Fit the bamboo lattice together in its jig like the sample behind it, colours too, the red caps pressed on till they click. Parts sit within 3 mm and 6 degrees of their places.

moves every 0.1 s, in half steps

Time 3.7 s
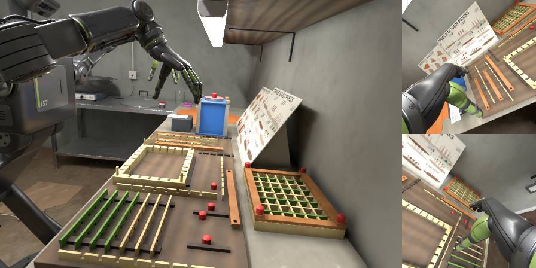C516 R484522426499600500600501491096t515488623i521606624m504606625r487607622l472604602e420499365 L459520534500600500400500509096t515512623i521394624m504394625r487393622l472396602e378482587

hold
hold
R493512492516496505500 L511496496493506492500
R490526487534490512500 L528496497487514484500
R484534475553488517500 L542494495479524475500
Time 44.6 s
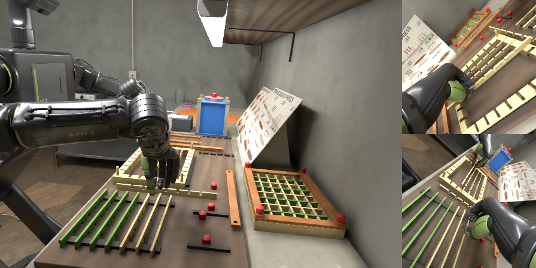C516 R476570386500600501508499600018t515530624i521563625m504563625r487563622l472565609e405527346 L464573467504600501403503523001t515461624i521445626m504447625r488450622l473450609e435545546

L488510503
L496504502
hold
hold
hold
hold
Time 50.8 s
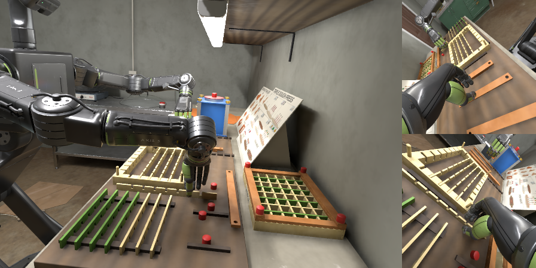C516 R497584409501600501495499600017t515530624i521562625m504563625r487563622l472565609e428531376 L480570528500600499507501600017t515469624i521437626m505437626r487437621l473434609e417532577

R496504499500500500500
R494502501
hold
Rt500505500i500497501m500495500r500494500l500494500
hold
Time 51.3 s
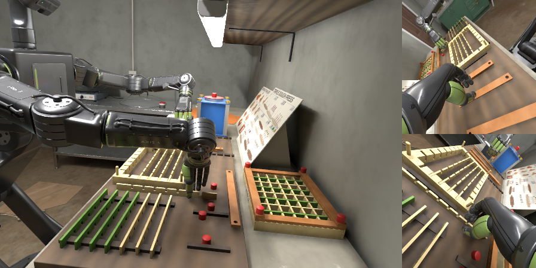C516 R497584409500600501495499600015t515531624i521561625m504562626r487562622l472564609e428531376 L480570528500600499507501600017t515469624i521437626m505437626r487437621l473434609e417533577

Rt500505500i500495500m500494500r500494500l500494500
R497498498t500505500i500493499m500494500r500494500l500494500
Rt500504500i500493500m500494500r500494500l500494500
Rt500505500i500494500m500494500
Rt500503498i500498498m500500499r500496500l501496500
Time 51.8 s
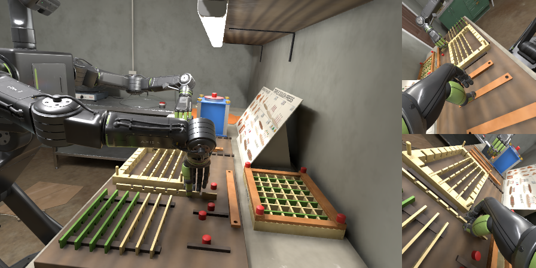C516 R497584409500600501495499600002t515537625i521555627m504553626r487552622l472554609e428531376 L480570528500600499507501600017t515469624i521437626m505437626r487437621l473434609e417533577

Rt501508497i500496497m500500498
Rt501512495i499495496m500499498
Rr501498499
Rt501510497i499493498r501497499
Rm501497499
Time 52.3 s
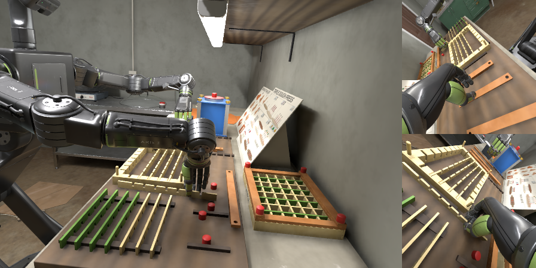C516 R497585409500600501495499600000t515539624i520556625m504553625r487550622l473551610e428531376 L480570528500600499507501600017t515469624i521437626m505437626r487437621l473434609e417533577

R496498499
Rm500498499
hold
R498492499
R497484500
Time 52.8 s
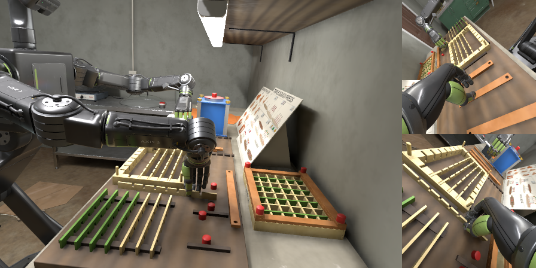C516 R497584409500600501495499600000t515539624i520555626m504553624r487549622l473551610e428531376 L480570528500600499507501600017t515469624i521437626m505437626r487437621l473434609e417533577

R496472499
R497464498
R497474498
hold
hold
hold
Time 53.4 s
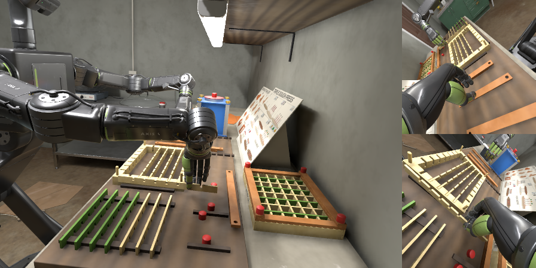C516 R497579409501600501495499600000t516539624i520555626m504553624r488549622l473551610e428529375 L480570528500600499507501600017t515469624i521437626m505437626r487437621l473434609e417533577

R497476500
R496448502
R493422502500504500500
R486416504500512500500e490462471
R473442514500524500500t500509497i500492497r500499499
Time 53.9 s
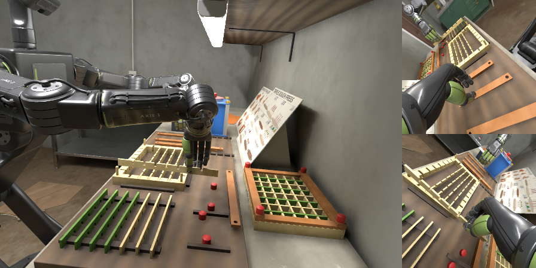C516 R496564410501600501499499600000t516539624i520555626m504553624r488549622l473551610e426522371 L480570528500600499507501600017t515469624i521437626m505437626r487437621l473434609e417533577

R460478524500536500500
R453494529500544500500
R444502535500552500500
R435508543500560500500e449492442
R433512546502562501500
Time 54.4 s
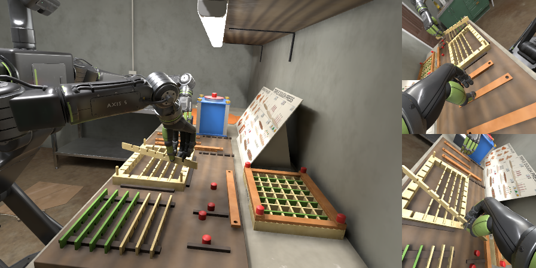C516 R483563418501600499542501591000t515539624i521555626m504553624r487549622l473551610e413522353 L480570528500600499507501600017t515469624i521437626m505437626r487437621l473434609e417533577

R433510546503560500500
R434512547502560501500e479500481
R434510547502562501500e495512496
R435510546502562501500e511516512
R435512546502562501500e527512527
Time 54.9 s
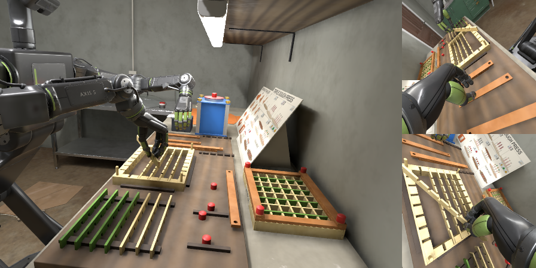C516 R465566431500600500585500553000t515539624i521555626m504553624r487549622l473551610e409522349 L480570528500600499507501600017t515469624i521437626m505437626r487437621l473434609e417533577

R438512543500560500500
R447512537501556498500
R462522526503540500500
R476534514502522501500t499509497m500499500
R489528504500510500500
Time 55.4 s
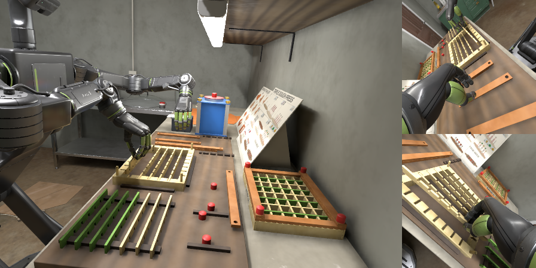C516 R453573440500600501599500514000t515539624i521555626m504553625r487549622l473551610e417527358 L480570528500600499507501600017t515469624i521437626m505437626r487437621l473434609e417533577

R496516499
hold
hold
R498498499
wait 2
R501504498500504500500
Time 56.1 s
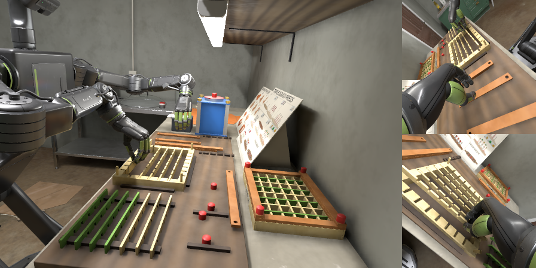C516 R453575440500600500599500513000t515539624i521555626m504553625r487550622l473551610e417529359 L480570528501600499507501600017t515469624i521437626m505437626r487437621l473434609e417533577

R504512498500508500500
R503514500
R502514501
R499512502
R496508499503500500500
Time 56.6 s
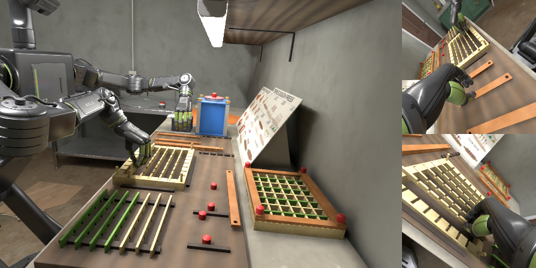C516 R454579440500600500600500509000t515539624i521555626m504553625r487550622l473551610e418531360 L480570528500600499507501600017t515469624i521437626m505437626r487437621l473434609e417533577

R494506498506500499500
R495506496
R498508496
R500512497
hold
